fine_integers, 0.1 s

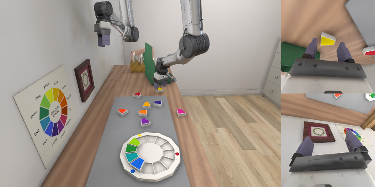R 260 -89 368, 22 18 -96, 15 96 22, 94. L -80 -12 47, 0 -18 -98, 100 -3 0, 58. Base. Camera 603 768 514, -49 -74 -45, -82 57 -4
25952,-8852,36787,2583,29048,3041,9400,-7985,-1243,4695,21594,20939,-1912,5849,0,0,0

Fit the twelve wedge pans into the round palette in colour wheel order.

25954,-8846,36791,2582,29046,3047,9400,-7989,-1375,2994,21592,20945,-1912,4849,6,-2,-1
